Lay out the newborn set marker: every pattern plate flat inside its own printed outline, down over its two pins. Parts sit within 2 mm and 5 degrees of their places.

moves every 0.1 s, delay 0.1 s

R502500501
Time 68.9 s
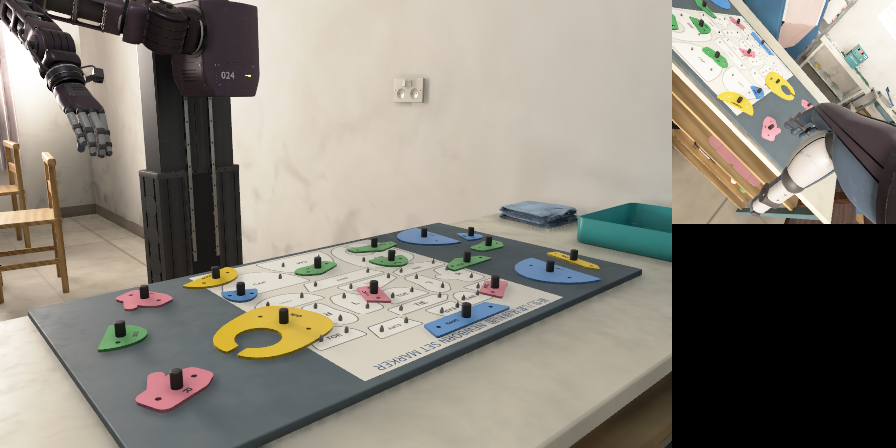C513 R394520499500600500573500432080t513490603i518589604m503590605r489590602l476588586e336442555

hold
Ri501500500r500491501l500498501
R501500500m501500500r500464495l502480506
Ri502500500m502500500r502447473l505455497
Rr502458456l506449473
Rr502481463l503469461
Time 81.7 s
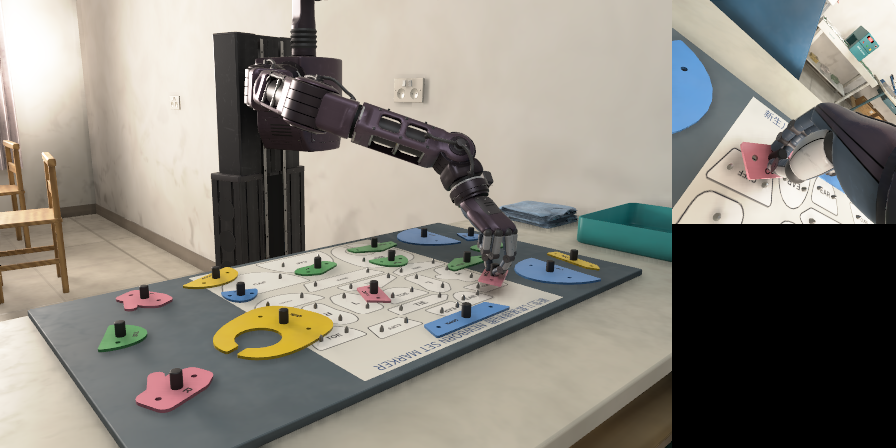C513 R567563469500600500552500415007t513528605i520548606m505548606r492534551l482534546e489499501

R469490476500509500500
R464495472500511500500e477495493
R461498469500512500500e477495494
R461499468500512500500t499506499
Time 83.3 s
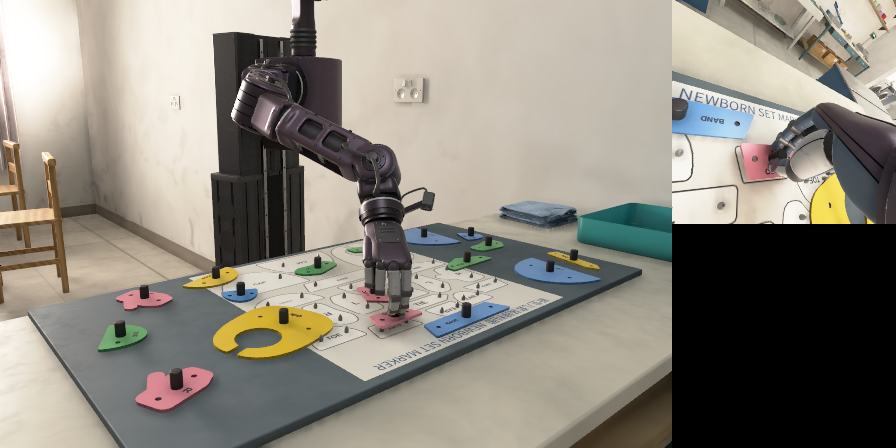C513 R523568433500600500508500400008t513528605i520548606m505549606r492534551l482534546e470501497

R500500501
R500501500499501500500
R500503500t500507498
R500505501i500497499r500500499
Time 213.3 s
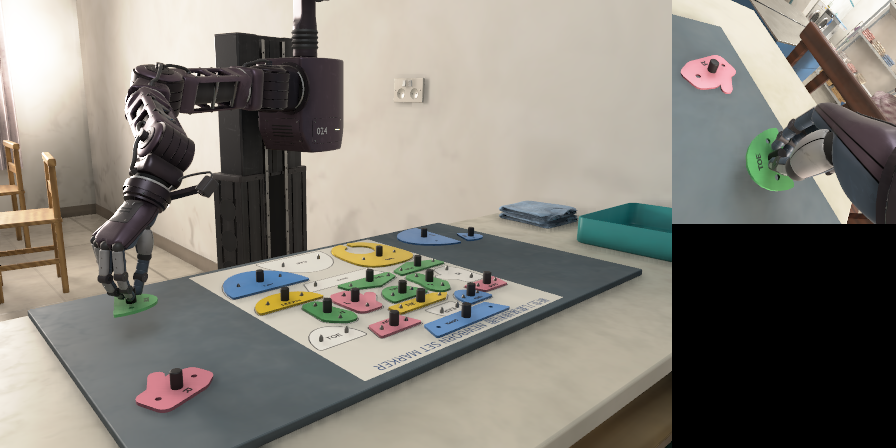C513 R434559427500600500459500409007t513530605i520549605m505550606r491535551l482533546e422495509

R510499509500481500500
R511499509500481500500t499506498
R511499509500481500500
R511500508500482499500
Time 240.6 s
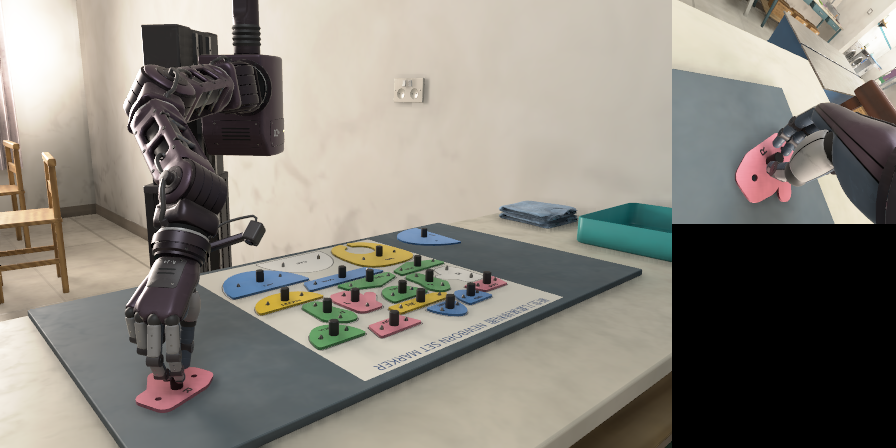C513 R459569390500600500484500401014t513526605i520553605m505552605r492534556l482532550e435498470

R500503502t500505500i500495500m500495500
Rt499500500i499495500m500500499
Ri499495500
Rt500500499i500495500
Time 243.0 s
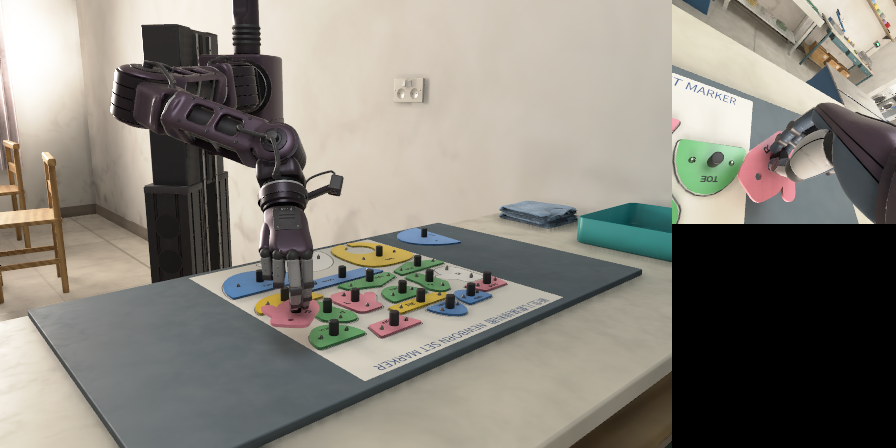C513 R492559418500600499519499402006t513529605i520545605m506551605r492535551l482533546e428497471

R540500539501487500500
R539500539501488500500
R539499539500488500500
R538499540500487500500
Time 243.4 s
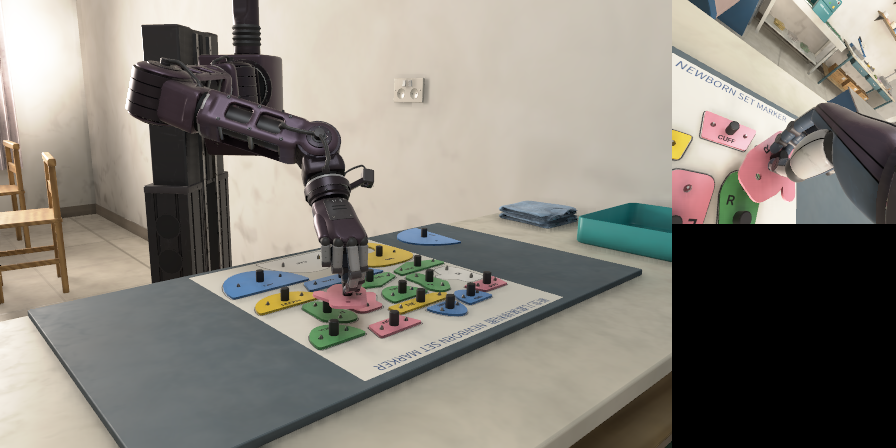C513 R509559434500600499536500407006t513529605i520545605m506551605r492535551l482533546e435496470

R538499541500487500500
R537500541501487499500
R536500541501487499500
R536500541500487500500
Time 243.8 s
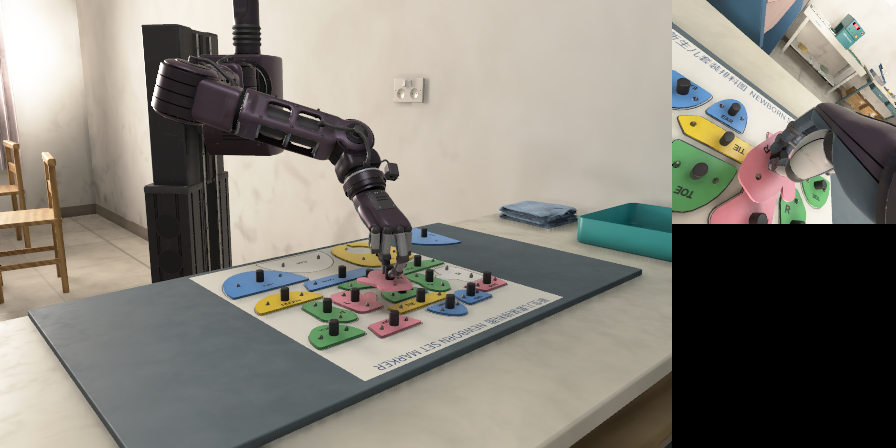C513 R526560453500600500555500417006t513529605i520545605m506551605r492535551l482533546e448495468

R536499542500487500500e534496501
R536499542500488500500e535496502
R535499543500488500500e536496504
R534500543500487500500e536498507
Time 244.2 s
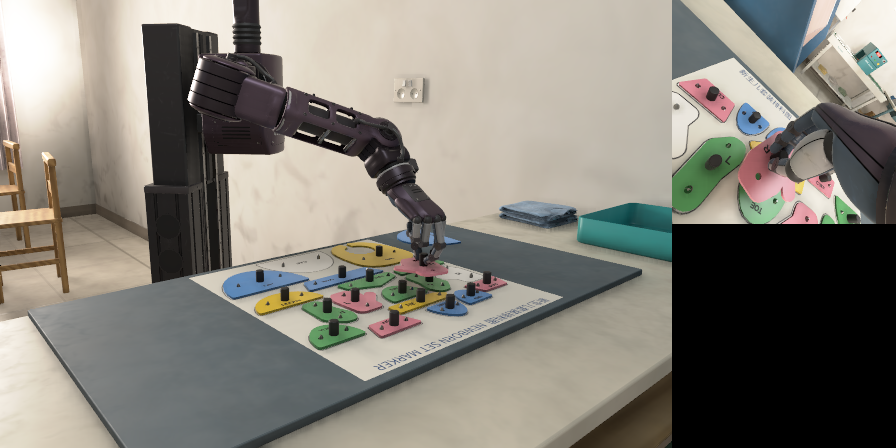C513 R540560468500600500568500426006t513529605i520545605m506551605r492535551l482533546e459494469

R533501542500487500500
R531503541500488500500
R527506537500490499500
R521510530500492499500
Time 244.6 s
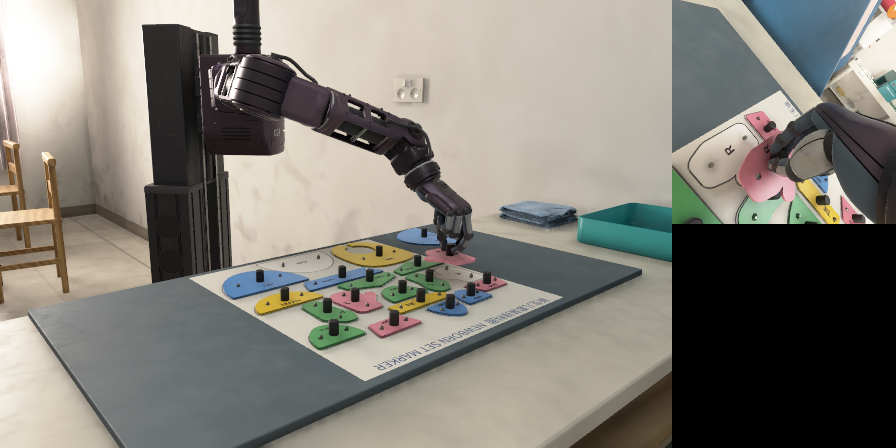C513 R555561487500600499581500441006t513529605i520545605m506551605r492535551l482533546e478494474

R513515520500494500500
R507518511
R502512505
R500504502
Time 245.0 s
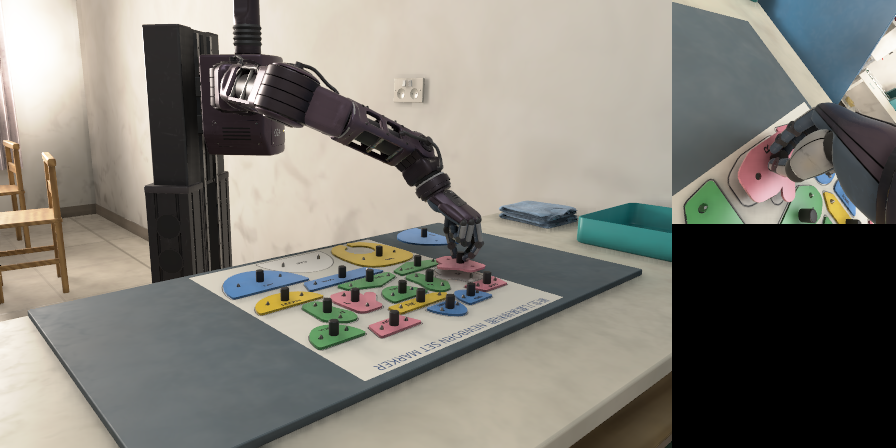C513 R559567492500600499584500445006t513529605i520545605m506551605r492535551l482533546e483497476

R499500501500499499500
hold
R500499500500500500500
hold
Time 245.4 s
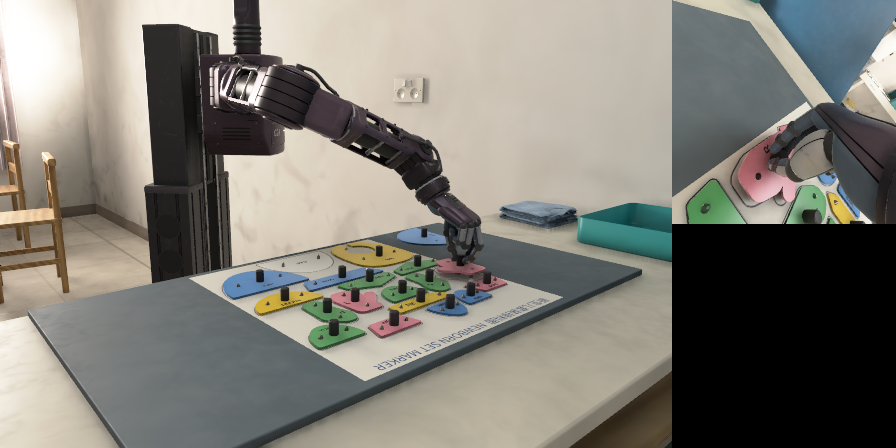C513 R559568492500600500584499446006t513529605i520545605m506551605r492535551l482533546e483497476

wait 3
R499499501
R498499500
hold
hold
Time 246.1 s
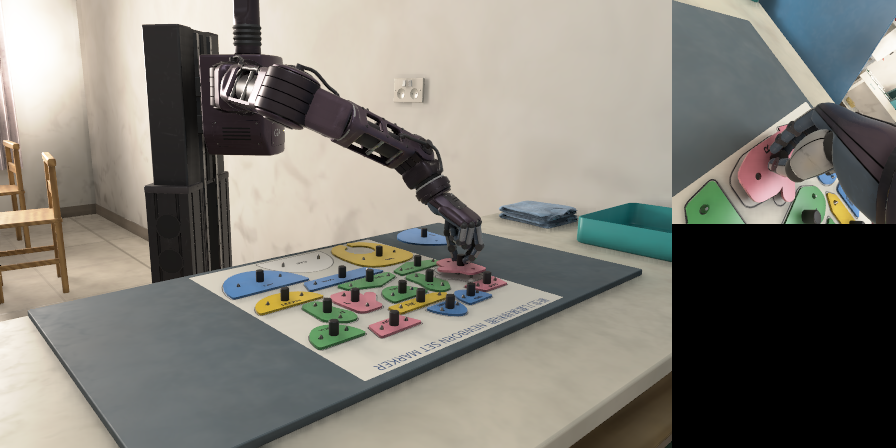C513 R559568492500600500584500445006t513529605i520545605m506551605r492535551l482533546e483497476

hold
R500500503500499502500e503495501
R500502504501498503500
R500504503t501505498
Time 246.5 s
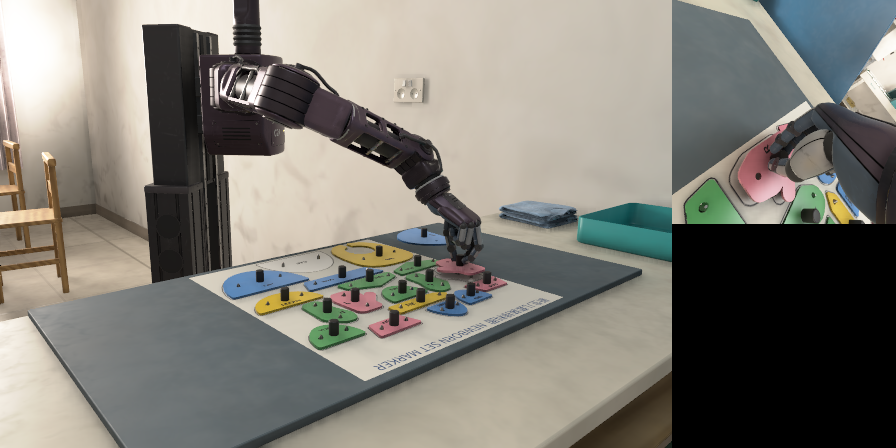C513 R559568492499600500584500446006t513529605i520545605m506551605r492535551l482533546e484497476

R499506501500500501500
R499507501
R499506501
R500503501
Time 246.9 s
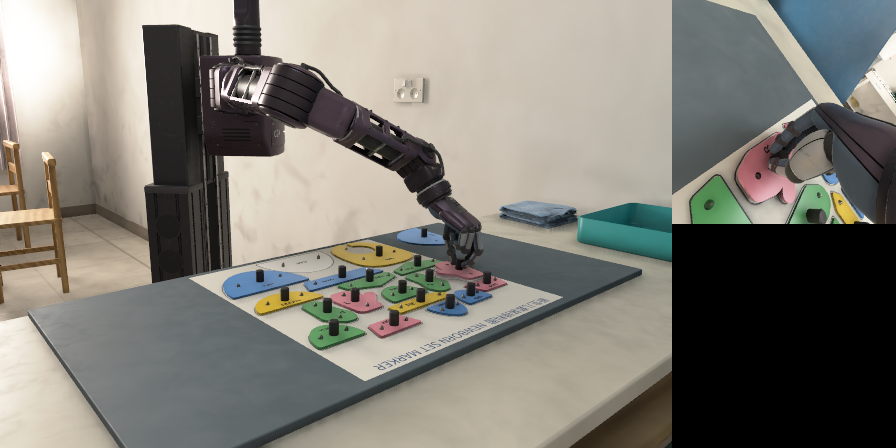C513 R559571493497600500585503447006t513529604i520545605m506551605r492535551l482533546e485497477

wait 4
Rt500503500m500498500
R500499501t501500500m500499500
Rt500498500i500502500m500502500
Rt500496500i500505500m500505500
Rt500493500i500512500m500508500r500500501l500500501
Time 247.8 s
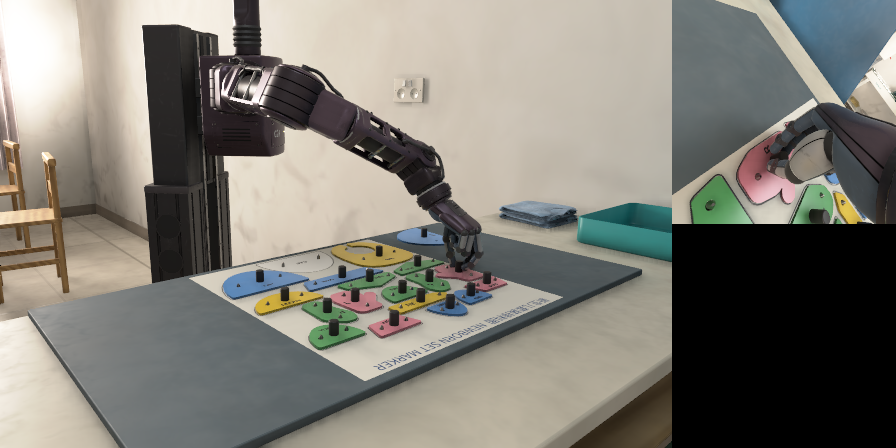C513 R559571493497600500585503447009t513527605i520546605m506551605r492535551l482533546e485497477

R499497501t500495500i500510500m500505500r500500502
R499488501t500498500m500501500r500500503l500500501
R499478503r500500502l500500501
R498475512r500500502l500500501
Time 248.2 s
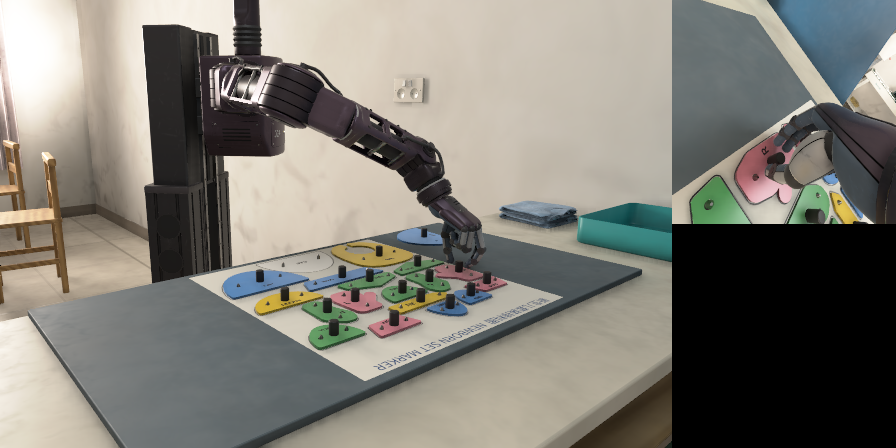C513 R559567493497600500585502447022t513522605i520557605m506557605r492535553l482533548e484496476

R497479523500501500500t499500500r500499502l501500502
R496485537500502500500
R495490548500503500500e521495511
R495495553500503499500l500500501
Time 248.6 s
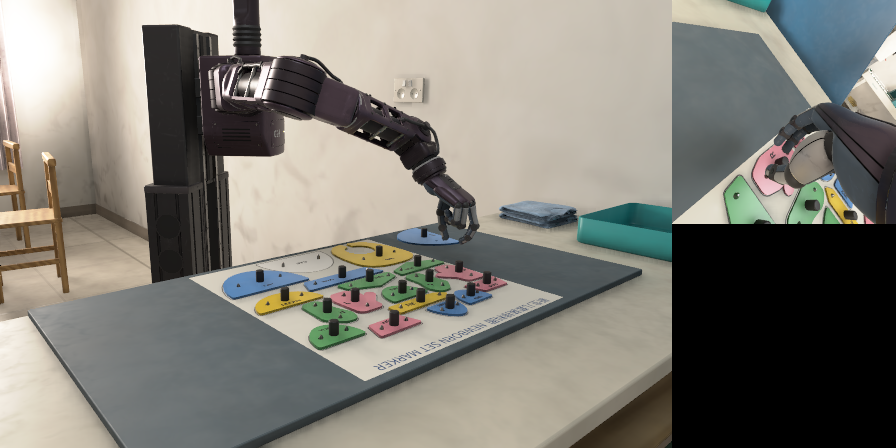C513 R557560504498600500584502445022t512522605i520557605m506556605r492534555l482533549e486494477

R494497554500503499500
R494499555500503500500
R494499554500503500500
R494500555500503499500e546452550
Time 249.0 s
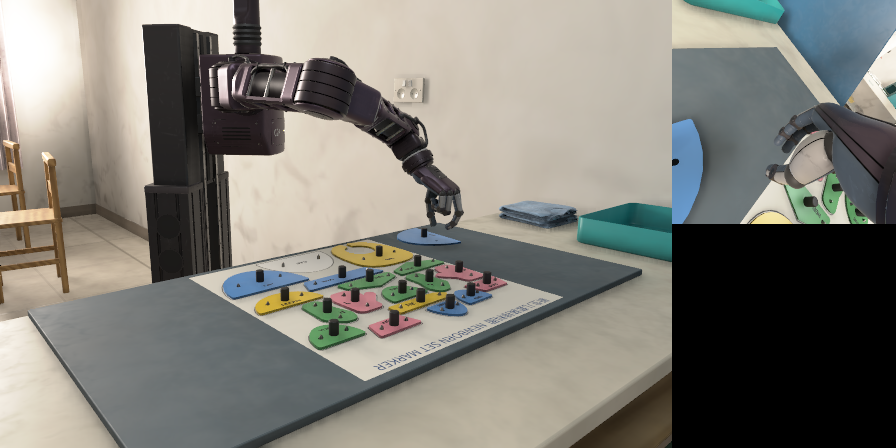C513 R555559527498600501581502441022t512522605i520557605m506556605r492534555l482533550e498494485

R494500554499503499500e545446559
R494501548499503500500e534464558
R494506545500503500500e526480553
R496508533e519489545
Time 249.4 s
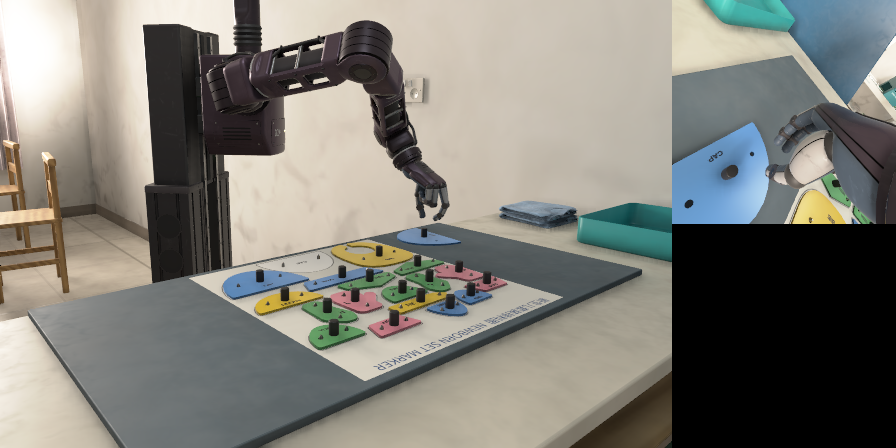C513 R553561550500600500578500438022t512522605i520557605m506556605r492534555l482533550e518477513

R498509522e511497527
R499506511501501500500
hold
R499500501500500500500
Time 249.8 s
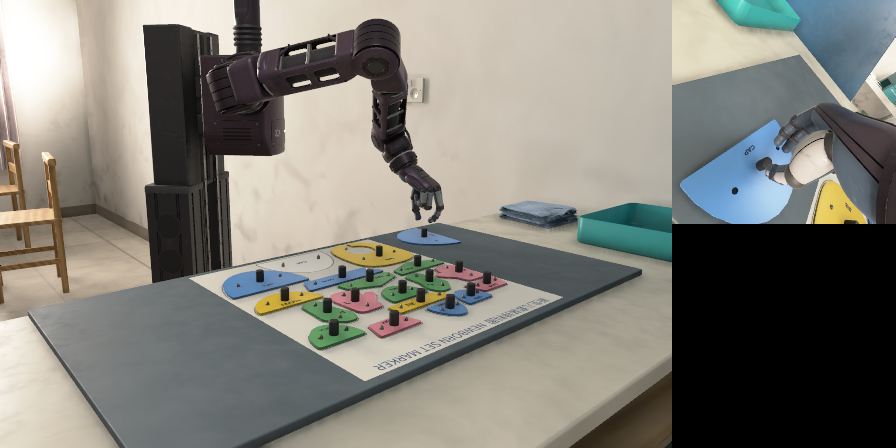C513 R553563556500600500577500436022t512522605i520557605m506556605r492534555l482533550e521476520

hold
R499501501
R499508502
R499516502t500506500i500496500m500495500
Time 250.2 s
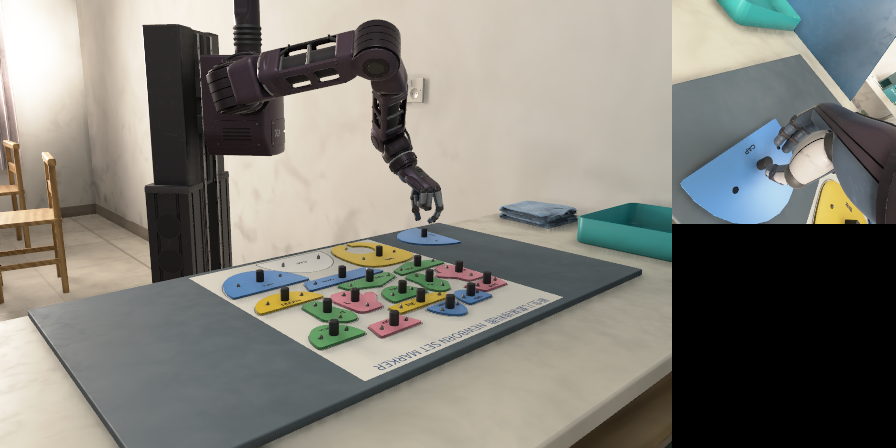C513 R552564556500600500577500437022t512522605i520557605m506556605r492534555l482533550e521477520

R499517502
R499514501t500506500i500495500m500495500
R499508501t500506500i500495500m500495500
R499504501t500506500i500495500m500495500
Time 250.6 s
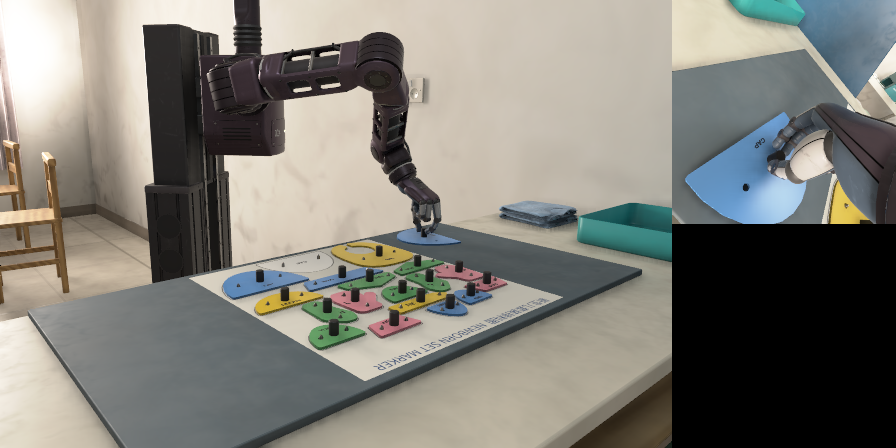C513 R552571556500600500577500437010t513528605i520551605m506551605r492534555l482533550e522482521

Rt500500499i500495500m499500500
Rt500500499i500495500
Rt500505499i499499500m500498499
Rt501510498i499499499m500495499r500500499l500500499
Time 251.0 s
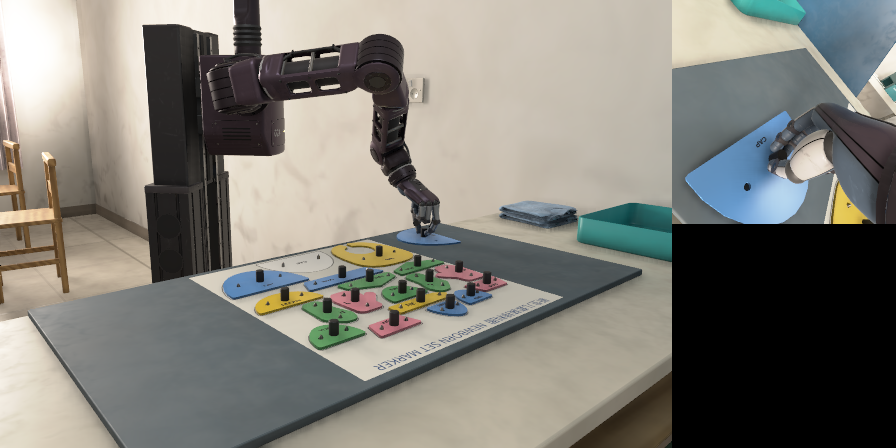C513 R552571556500600500577500437008t512528605i520547606m505551605r492534555l482533550e522483521

Rt501509498i499500499m500496499r500500498l500500498
Ri500498499r500500497
Rl500500498
Rt500506498l500500498
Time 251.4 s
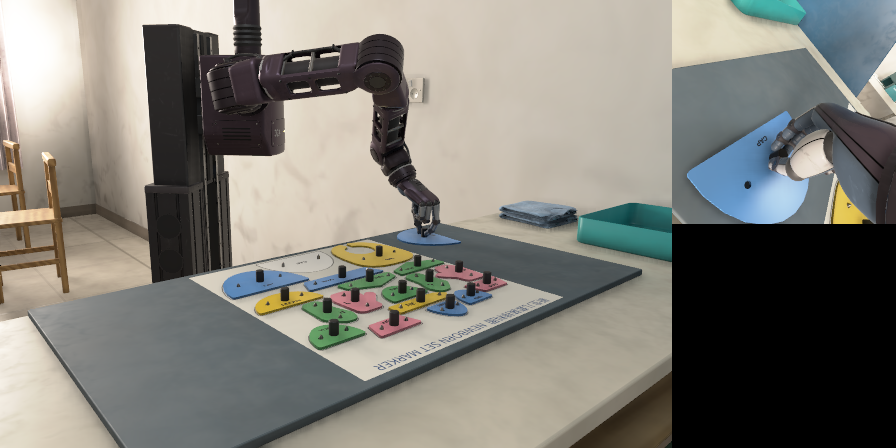C513 R552571556500600500578500437007t513530605i520548605m505551606r492534553l482533548e522483521

Rr499501499
R500495501
R499488500499499500500
R498480497499497500500e495481495
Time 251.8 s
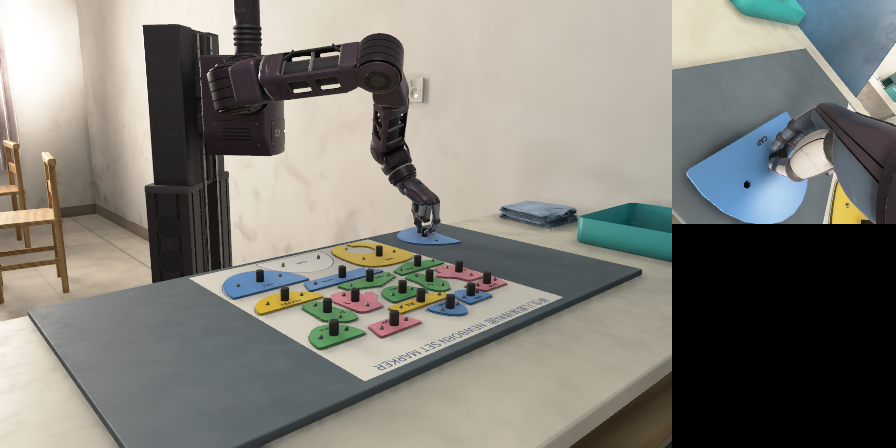C513 R552570556500600500578500437007t513530605i520548605m505551606r491534552l482533547e522482521

R495476492500495500500e491477488
R489478482500489500500e484477474
R484483473500483500500t500507498i499497499m500495498r500500499l501501499e477481463
R480490470500480500500e472490455
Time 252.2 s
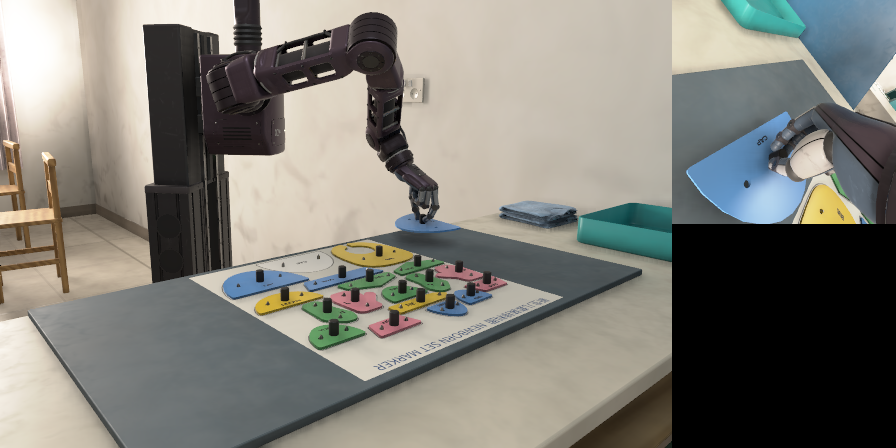C513 R549561551500600499585500447007t513530605i520548605m505551606r491534552l482533547e518474516

R479495471500480500500e467502448
R478498473500480501500e462512447
R478499473500480501500e455518448
R476500475500480500500e449519450
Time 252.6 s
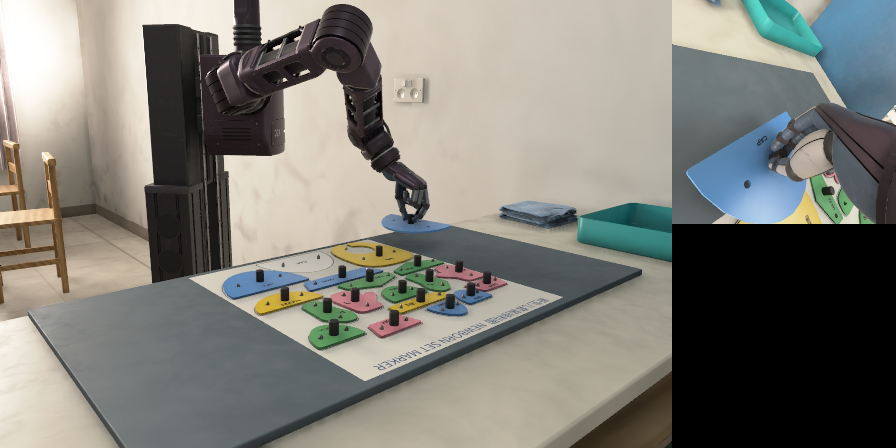C513 R540559537500600500597500477007t513530605i520548605m505550606r491534551l482534546e500475490

R475500476500480500500e444520456
R475500478500480500500e440520462
R474499479500480500500e436520469
R473499480500480500500e433521475
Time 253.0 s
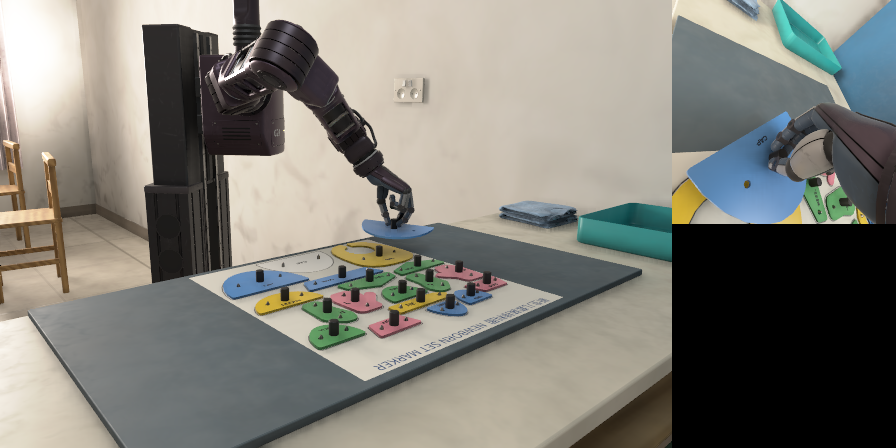C513 R530559528500600500600500503007t513530605i520548605m505550606r491534551l482534546e482482476

R472500481500480501500e434523483
R472500482499479501500e435524489
R471500484499479500500e436527496
R470499486500480500500e440526502
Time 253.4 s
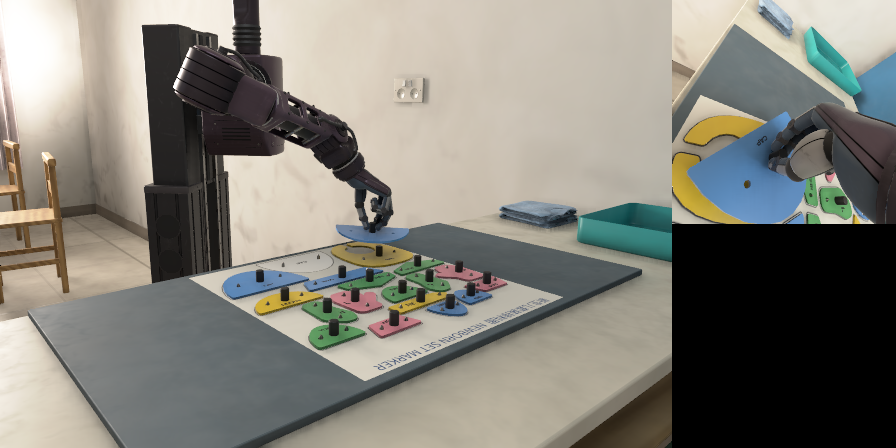C513 R519559519499600499595501531007t513530605i520548605m505550606r491534551l482534546e454491469

R469500487500479500500e447520506
R469500488500479500500e455509508
R467501489499479500500e460504510
R467501490499479500500e463504511
